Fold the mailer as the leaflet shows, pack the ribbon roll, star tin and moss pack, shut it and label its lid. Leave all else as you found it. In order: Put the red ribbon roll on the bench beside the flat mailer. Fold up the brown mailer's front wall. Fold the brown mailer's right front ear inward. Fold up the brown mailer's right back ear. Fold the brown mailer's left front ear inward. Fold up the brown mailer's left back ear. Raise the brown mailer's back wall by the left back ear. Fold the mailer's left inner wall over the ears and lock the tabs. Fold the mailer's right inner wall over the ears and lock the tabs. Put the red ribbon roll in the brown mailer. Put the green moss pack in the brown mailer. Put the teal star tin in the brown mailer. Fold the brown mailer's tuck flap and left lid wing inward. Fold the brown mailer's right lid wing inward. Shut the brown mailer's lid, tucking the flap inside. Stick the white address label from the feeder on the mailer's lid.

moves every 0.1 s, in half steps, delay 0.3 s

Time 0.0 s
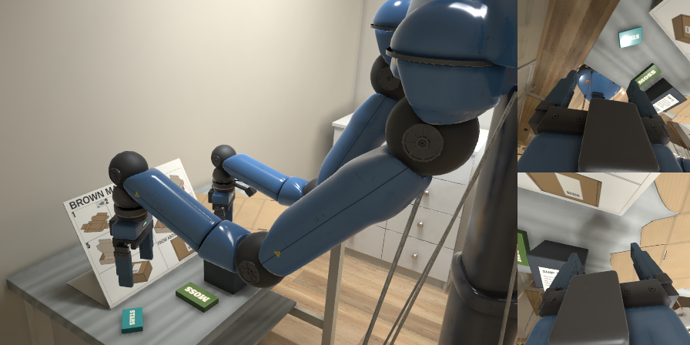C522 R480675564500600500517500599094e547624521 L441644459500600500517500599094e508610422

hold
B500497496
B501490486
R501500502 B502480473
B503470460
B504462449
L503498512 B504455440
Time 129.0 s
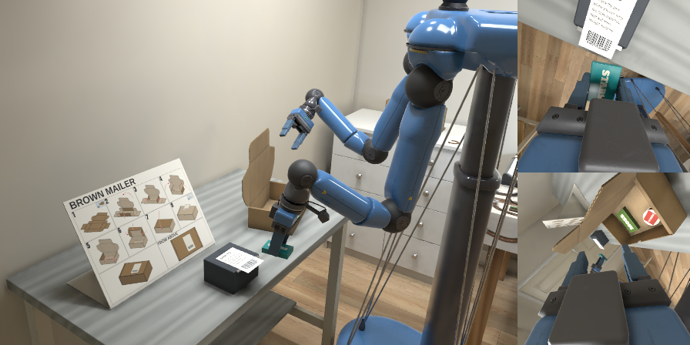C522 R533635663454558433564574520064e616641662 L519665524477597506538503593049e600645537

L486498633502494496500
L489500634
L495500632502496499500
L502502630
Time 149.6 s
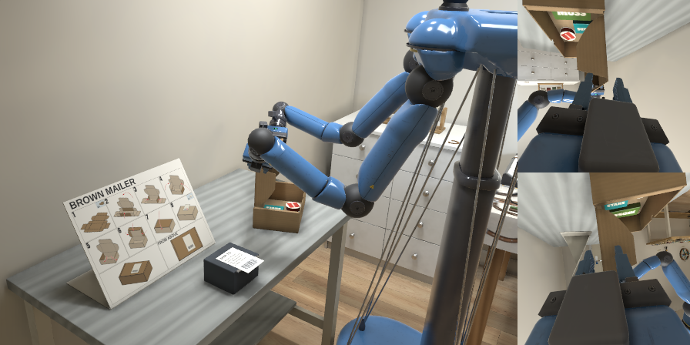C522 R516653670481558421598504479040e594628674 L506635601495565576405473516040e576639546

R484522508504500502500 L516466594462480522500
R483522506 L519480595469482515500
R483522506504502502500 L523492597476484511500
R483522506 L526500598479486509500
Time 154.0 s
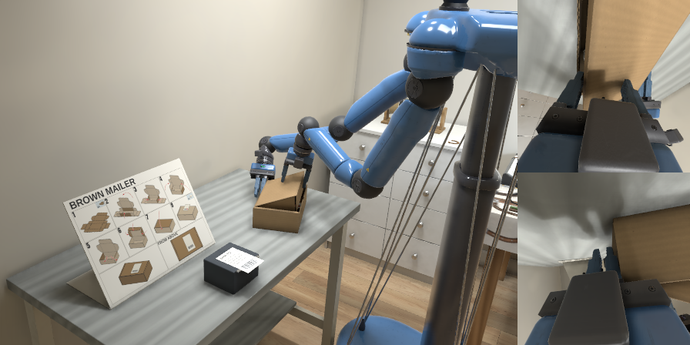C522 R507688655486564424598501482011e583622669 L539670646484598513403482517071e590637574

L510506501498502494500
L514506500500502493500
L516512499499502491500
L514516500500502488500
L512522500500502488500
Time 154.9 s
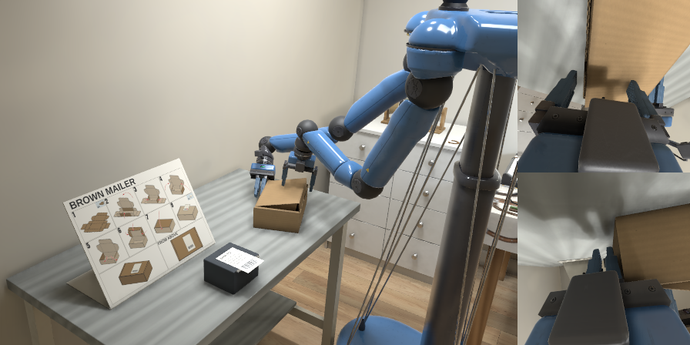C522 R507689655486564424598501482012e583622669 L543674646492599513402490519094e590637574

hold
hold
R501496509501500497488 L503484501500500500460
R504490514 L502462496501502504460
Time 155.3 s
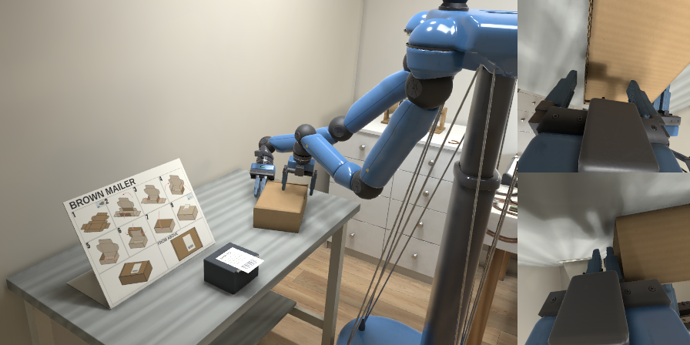C522 R507689655486564424598501482012e583622669 L543678646494599512402492519094e589637574

R505484516500502500500 L492446474502506513460
R506482517 L483444444500510522460
R506480520 L472448420501512528460
R506480520 L466456408501514531472
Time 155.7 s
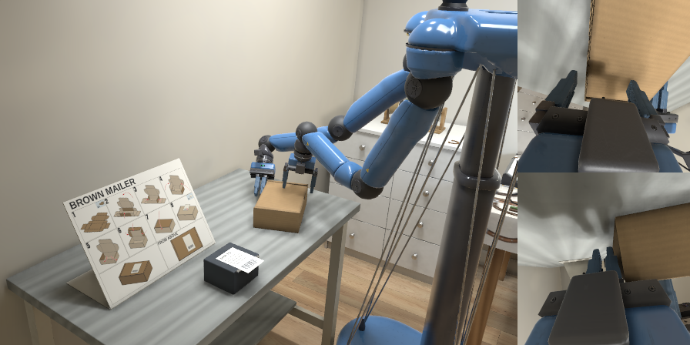C522 R507688657487564425598500482012e584622670 L544674646493599512402491520087e590637574

R506480520 L462464401500514529500
R508482519500502500500 L458472399500514526500
R507482522 L452486393503514522500
R507480522 L448502388503514515500
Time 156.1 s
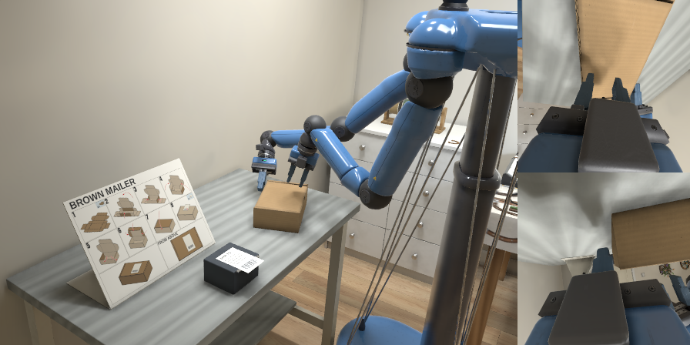C522 R508683661486564425598500481000e586623671 L538663630475596515408472528030e595642563

R509476521504502502500 L448516384505514508500
R510474520509502503500 L448524384506514506500
R514470517517502503500 L454522382508512505500
R518464517520502506500 L460516380510510508500
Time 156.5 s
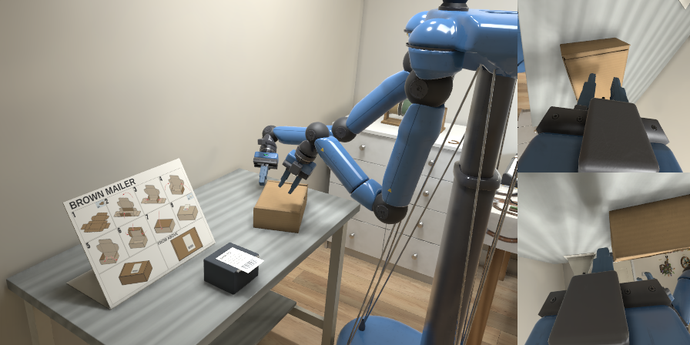C522 R510679666485564425598500480000e587624673 L528660606462590520417457537030e602645548

R520462516522500507500 L465510377512510511500
R520460516522500507500 L470506377513508513500
R520462513523502506500 L475502373513506516500
R522464507523502506500 L479502373512506518500
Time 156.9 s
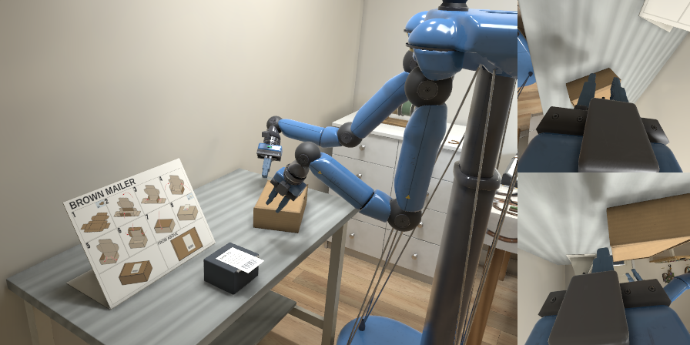C522 R513673670481572433598506479000e594629670 L518664580461587530423451542030e610646541

R524464496523502506500 L486504373513504523500
R525468486522502507500 L492508374512500526500
R526476478518502505500 L497514375508498526500
R525480472515502505500 L499518381506496527500
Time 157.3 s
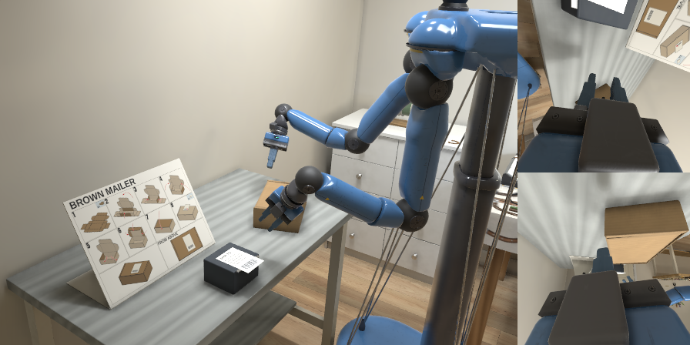C522 R518664673476581447597515479000e600634666 L512665553454578542432438540030e614646541

R520484472512502504500 L501518399505496523500
R516488480510502501500 L502516420505496518500
R510494489 L501510454502496511500
R502500496500500500500 L500504486499498503500
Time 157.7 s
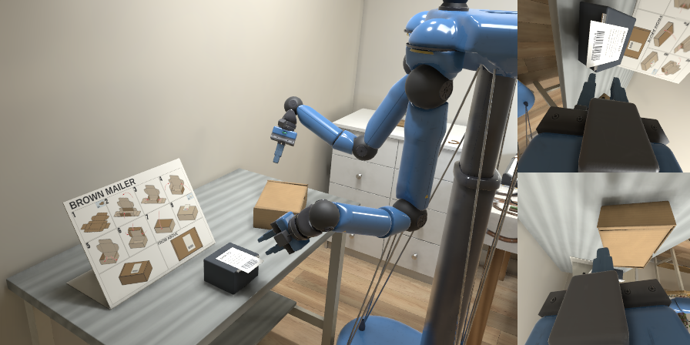C522 R523658668471587460595522480000e606638660 L511668525439564547447423535030e612646541

hold
hold
hold
hold
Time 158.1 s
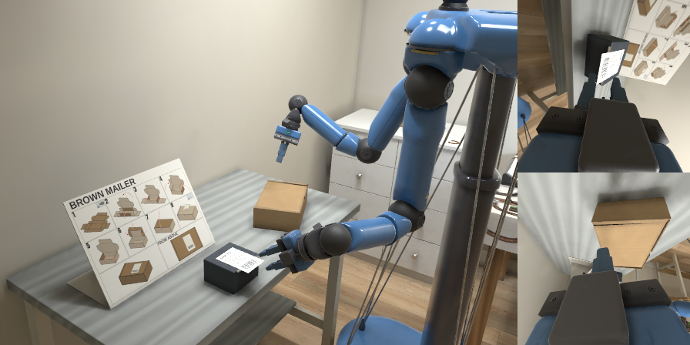C522 R525657665470589465595524480000e609640658 L512670514432557547453418532030e610646540

R501498497
R501498497
hold
hold
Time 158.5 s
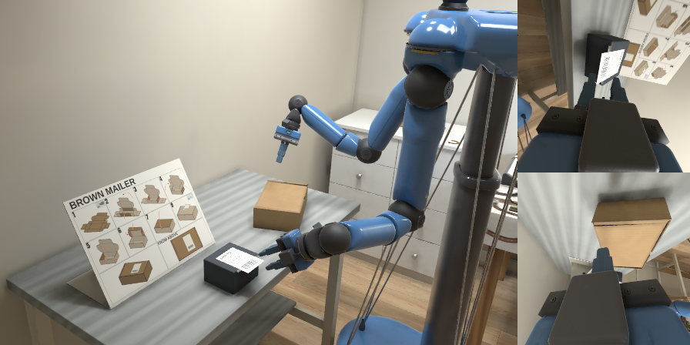C522 R525657666470589464595524480000e609640658 L512670514432557547453418532030e610646540

L491506508
L480514513
L473520517
L473522520
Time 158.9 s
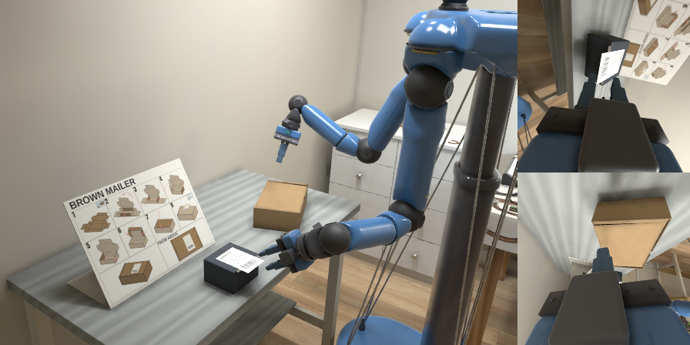C522 R525657665470589464595524480000e609640658 L511670514432557546453418532030e610646540

L474520519
L477518515
L482514512
L488508508
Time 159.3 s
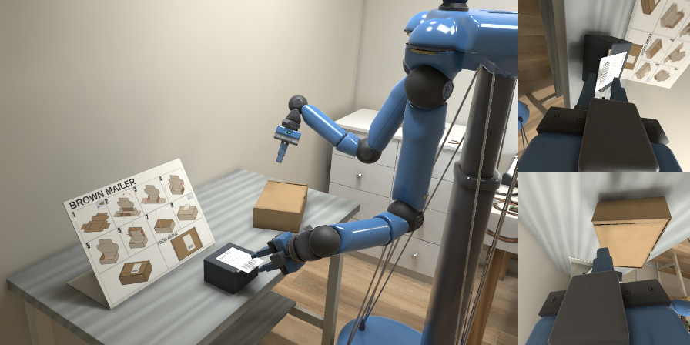C522 R525657665470589464595524480000e609640658 L506675519433557547453418532030e609646539

L495504503
hold
hold
hold
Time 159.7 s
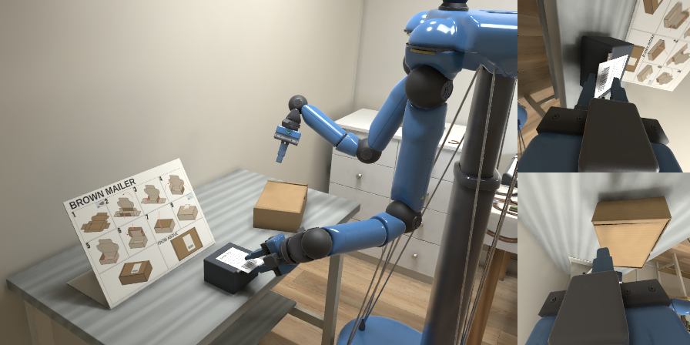C522 R525657665470589464595524480000e609640658 L502677521433557547453418532030e608646538

L500500500500500500470
hold
hold
hold
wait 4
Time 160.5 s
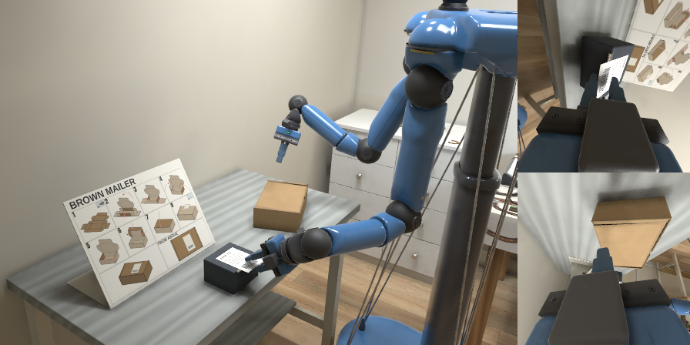C522 R525657665470589464595524480000e609640658 L502678521433557547453418532018e608646538

L501510502
L496498505
L491480508
L484460513
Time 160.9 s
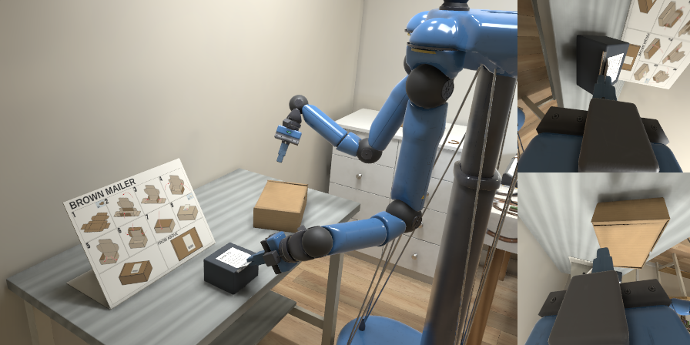C522 R526657666470588464595524480000e609640658 L502675521431555547455417532000e608646538

L481450515
L478444514
L480438513
L482430512
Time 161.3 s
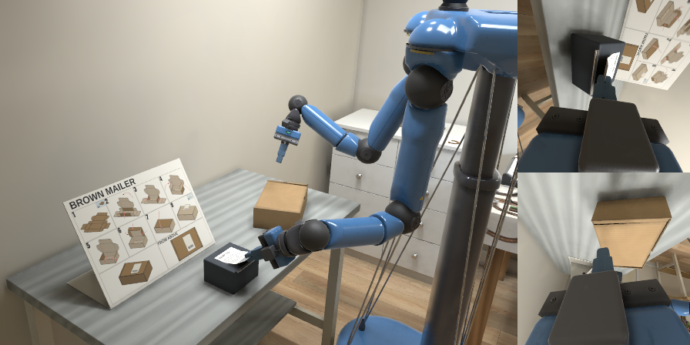C522 R525657665470589464595524480000e609640658 L500671522432557547453418532000e607646538

L490426521499500498500
L501428538498498494500
L507448569498494489500
L508482604496492483500
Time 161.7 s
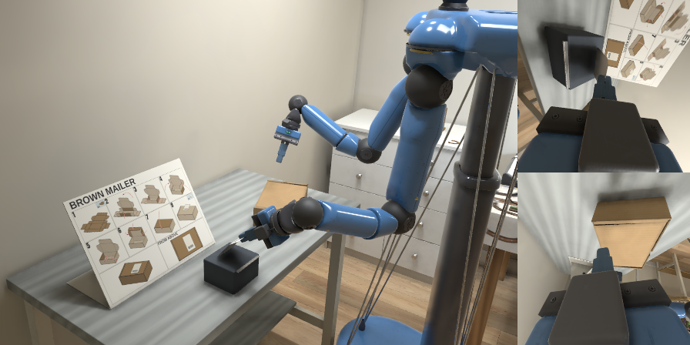C522 R525657665470589464595524480000e609640658 L495657526433557546453418532000e602646536

L512504624495490482500
L515506629495488484500
L521506627494486487500
L524504625493486493500
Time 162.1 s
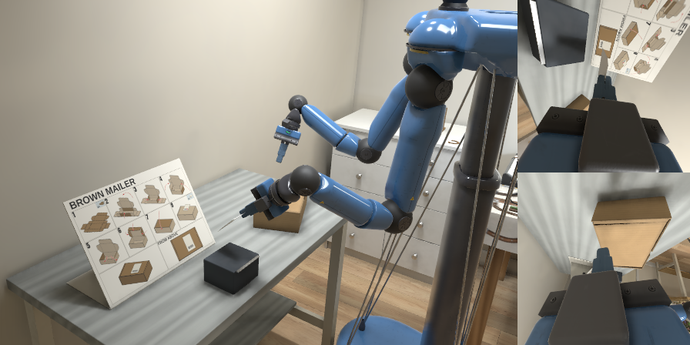C522 R525657665470589464595524480000e609640658 L496647540436564542444423532000e601646537

L532502622492486495500
L539500622494486499500
L544500622497486502500
L548500621497488507500
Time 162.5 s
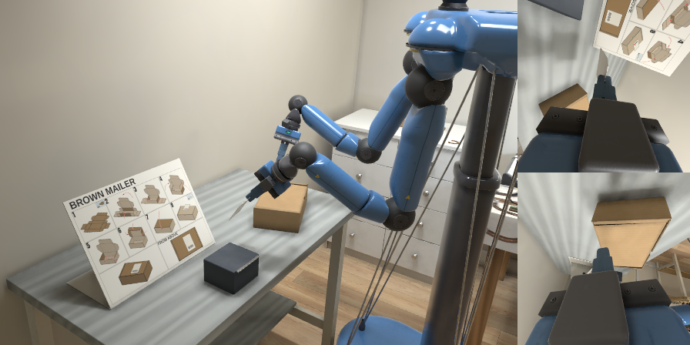C522 R525657665470589464595524480000e609640658 L500648569439572532434431530000e605646541

L553498618498488508500
L557498613500488512500
L562498610503490512500
L566498605507492514500
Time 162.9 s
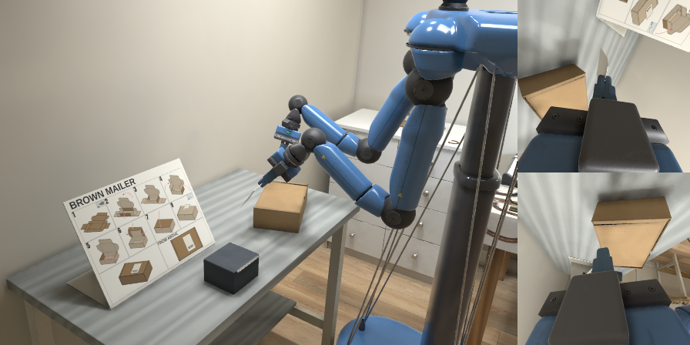C522 R525657665470589464595524480000e609640658 L510648596434572522432431525000e606646544

L568500601508492516500
L569502598508492516500
L554510582509494513500
L522524552505498508500
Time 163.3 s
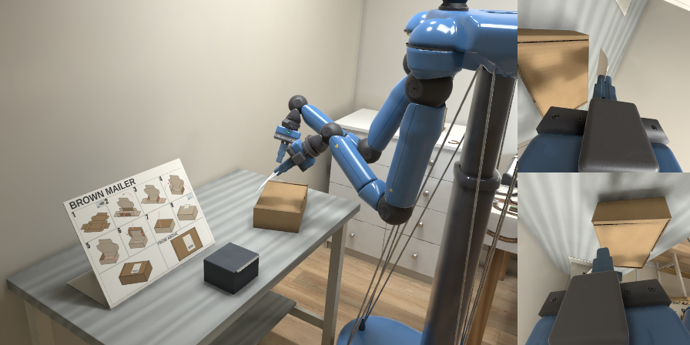C522 R525657665470589464595524480000e609640658 L523648620426565517437424518000e605645550

L500528526502500503500
hold
hold
hold
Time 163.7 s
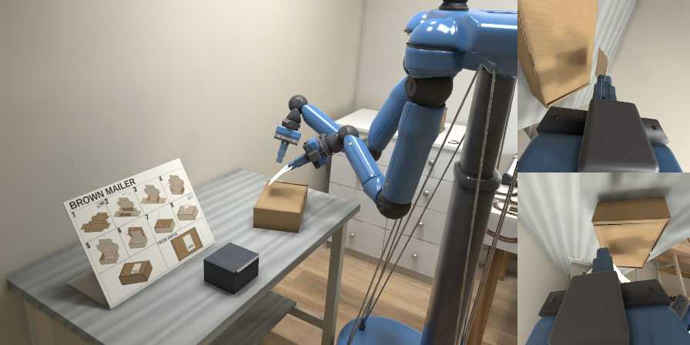C522 R525657665470588464595524480000e609640658 L534651637419556516445417512000e606645556

hold
R500500500 L499500498
R496500498 L496500498 B499498500
R493500493 L492500495 B498496500
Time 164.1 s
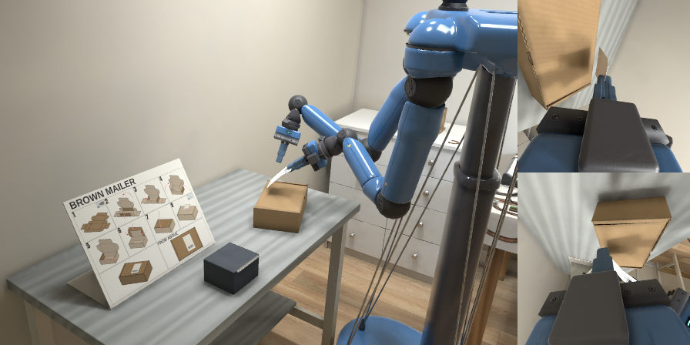C522 R525657665470589464595524480000e609640658 L533652638419556517445417511000e606645557

R492498491 L490498492 B496495500
R489498490 L491498489 B495493500
R487498487 L488498486 B494492500
R486500485 L485500484 B494490500
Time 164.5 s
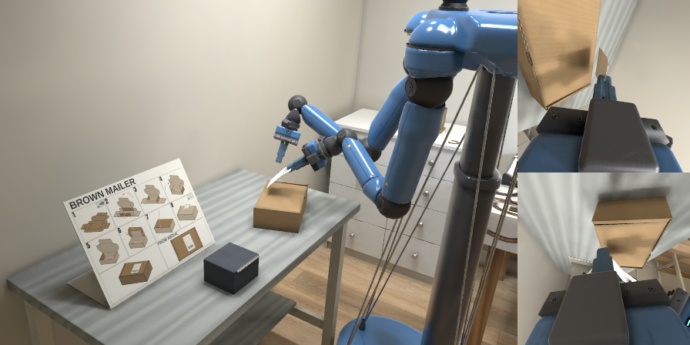C522 R525657665470589464595524480000e609639658 L533653638419556517445417511000e606645557

R482500483 L482500483 B493489500
R479498483 L479500483 B493488500
R479500483 L478500481 B492488500
R477500479 L477500479 B492488500
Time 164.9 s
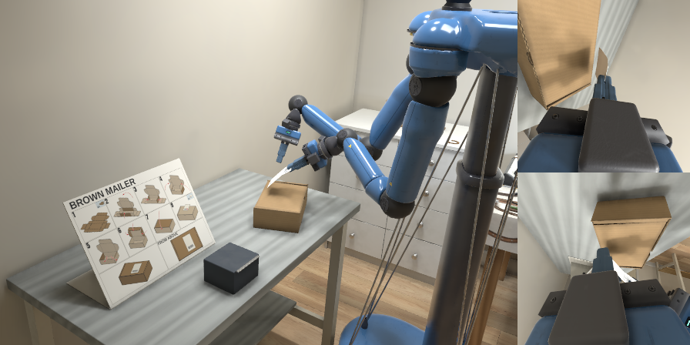C522 R525657665470589464595524480000e610639660 L533652638419556517445417511000e609645558

R477498479 L477498479 B491487500
R477498479 L477498479 B491487500
R479500478 L480500480 B492487500
R481500482 L481500482 B493488500
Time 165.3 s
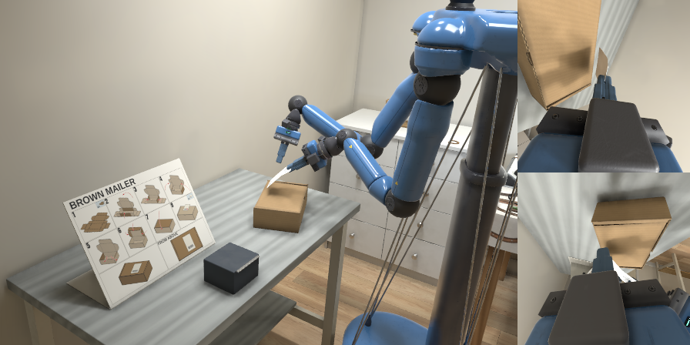C522 R525657665471589464595524480000e612638664 L533653638419556517445417511000e614645560

R479498483 L478500481 B493488500
R479500483 L479500483 B493489500
R483500485 L485498484 B493491500
R487498487 L487498487 B494492500
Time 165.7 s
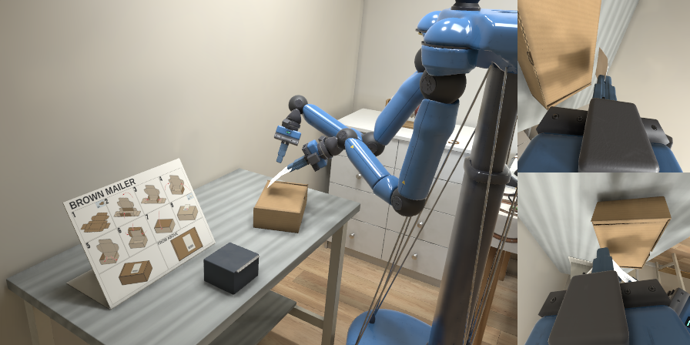C522 R525657665470589464595524480000e614636667 L533652638419556517445417511000e619645563

R490498488 L490500488 B496493500
R492500491 L492500491 B497495500
R492500495 L492500495 B498497500
hold
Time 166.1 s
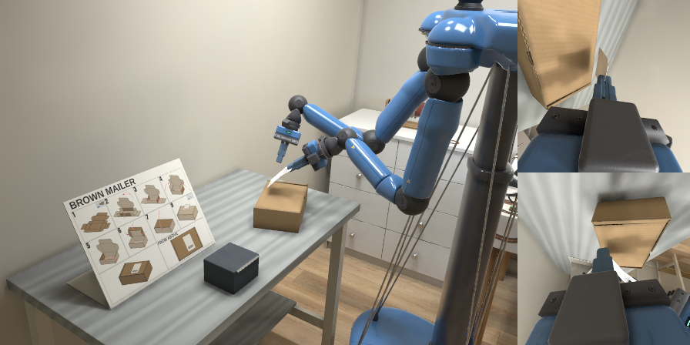C522 R525657665470589464595524480000e615635670 L533652638419556517445417511000e623645565

hold
R501500497
hold
hold
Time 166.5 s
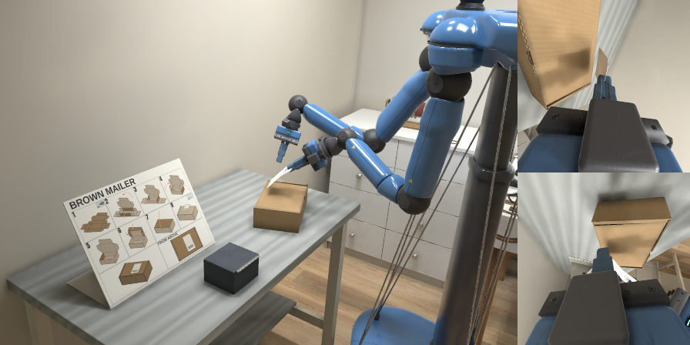C522 R525657665470588464595524480000e615634671 L533652638419556517445417511000e624645566

R500500500
R497504495499500498500 L500508500
R495506489498500494500 L502518499
R493510486496500491500 L502526499
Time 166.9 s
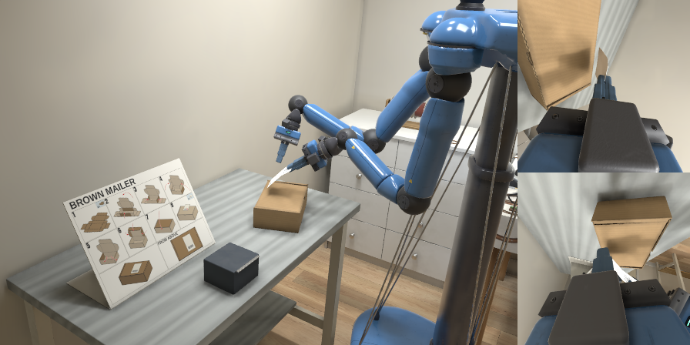C522 R525657665470589464595524480000e615634671 L533652638419556517445417511000e624645566

R492512484496500491500 L504528499
R491514482498500489500 L511528498
R491514482498500489500 L515526497
R491512482496500491500 L517526496
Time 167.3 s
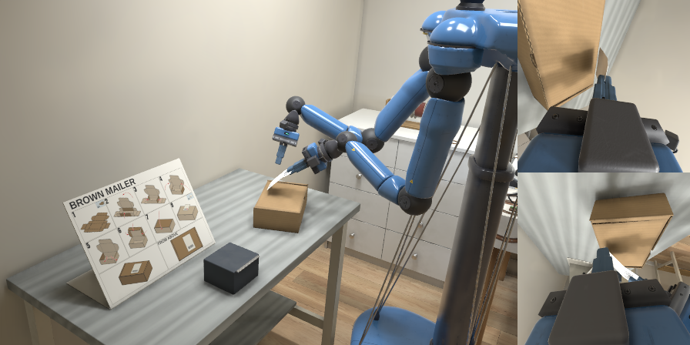C522 R524658663474589463596520480000e613633670 L533656638419556517445417511000e625646565

R491512482495500489500 L518526498
R489512483495500489500 L515528497
R489514483496500491500 L512528497
R489514483496500491500 L511528498
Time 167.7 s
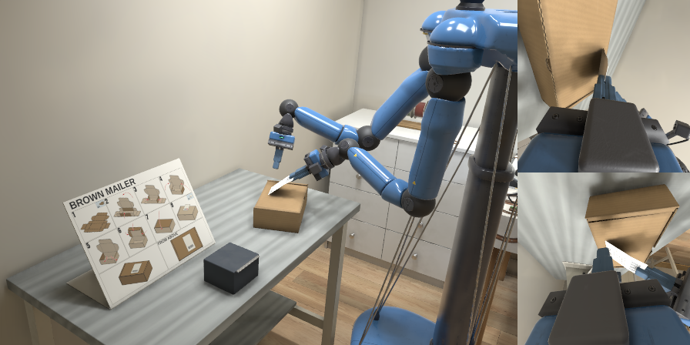C522 R522661659481590461597512480000e609631670 L536662638419556517445417511000e627646563

R491514479498500489500 L509528499
R494518466501500494500 L504518499
R496522450503500498500 L502508499
R496526443504500499500 L502504499
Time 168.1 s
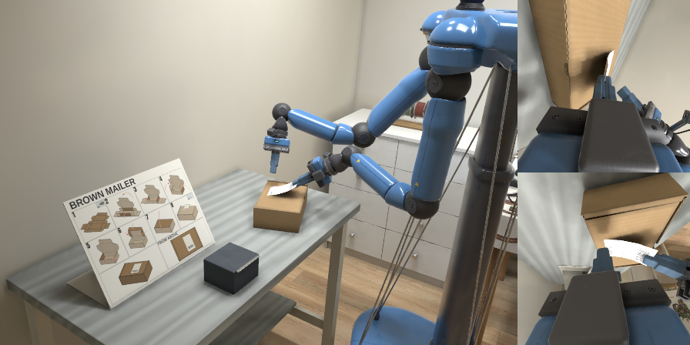C522 R520665655489590458598503480000e604627669 L539668637419556517445417511000e628646560

R496526446504500499500
R499528458504500499500 L500502500
R499528472 L500504500
R500520486 L500504500
